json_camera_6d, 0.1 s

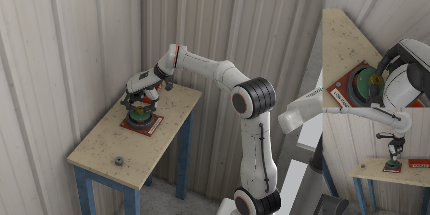R -84 14 1648, -2 76 65, -99 -9 7, 11, tips 25 45 154, 27 89 156, 9 64 89, -15 61 79, -31 59 72. Camera 1880, 2 -76 -65
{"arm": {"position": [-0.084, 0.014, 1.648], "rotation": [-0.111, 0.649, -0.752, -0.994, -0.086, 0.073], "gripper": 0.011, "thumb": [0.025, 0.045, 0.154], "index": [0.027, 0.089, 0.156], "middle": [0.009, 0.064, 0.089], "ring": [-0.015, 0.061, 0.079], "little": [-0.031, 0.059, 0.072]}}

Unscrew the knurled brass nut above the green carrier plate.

{"arm": {"position": [-0.085, 0.014, 1.647], "rotation": [0.235, 0.634, -0.737, -0.972, 0.139, -0.191], "gripper": 0.000, "thumb": [0.027, 0.065, 0.145], "index": [0.029, 0.069, 0.146], "middle": [0.009, 0.064, 0.089], "ring": [-0.015, 0.062, 0.079], "little": [-0.031, 0.059, 0.072]}}
